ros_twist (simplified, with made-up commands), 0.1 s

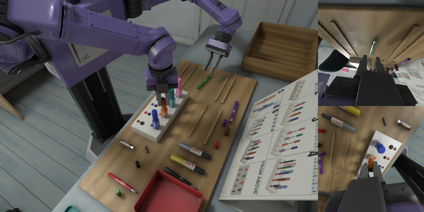R 454 9 132, 0 0 -100, -70 -71 0, 17. L 445 313 71, 2 -64 -77, 100 2 0, 24. Base. Camera 773 -312 610, -49 46 -74, 74 67 -7

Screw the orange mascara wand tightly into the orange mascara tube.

right_twist: {linear: {x: 0.000, y: 0.000, z: 0.000}, angular: {x: 0.00, y: 0.00, z: -0.03}}
right_gripper: {position: 0.030}
left_twist: {linear: {x: 0.000, y: 0.000, z: 0.000}, angular: {x: 0.00, y: 0.00, z: 0.00}}
left_gripper: {position: 0.024}
cmd_vel: {linear: {x: 0.000, y: 0.000}, angular: {z: 0.00}}
